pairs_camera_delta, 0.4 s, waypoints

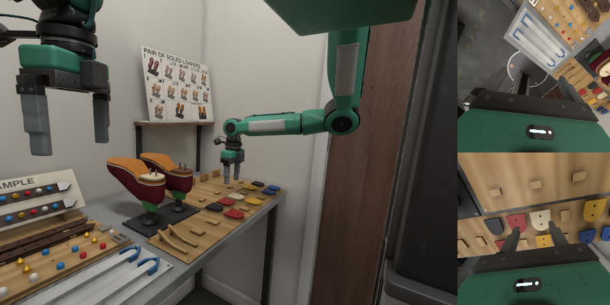R 12 108 907, -5 98 17, 54 -12 83, 63. L -229 -18 338, -4 98 18, 7 -17 98, 110. Base. Camera 353, 5 -98 -18

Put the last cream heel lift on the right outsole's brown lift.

R: position x=+12 y=+23 z=+18 rotation rx=+0.3 ry=+0.1 rz=+0.1 | L: position x=+0 y=+0 z=+0 | base forward=+0 left=+0 turn_left=+0.0
